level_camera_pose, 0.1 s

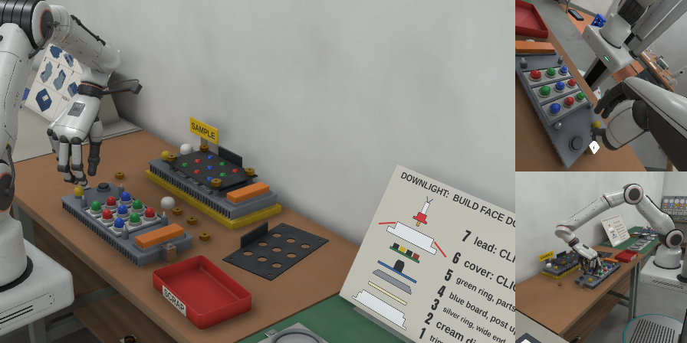R -423 813 1771, 1 100 2, -40 2 -92, 33, tips 21 39 176, 34 93 178, 8 93 177, -14 57 86, -30 56 78. Base. Camera 909, 1 41 91, 100 -1 0
R394703693501600502460502408033t500500500i500500500m500500500r500500500l500500500 B500500500

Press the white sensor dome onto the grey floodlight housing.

R400702693501600502475502403040t500496500i500504500m500503500r500500503l500500502
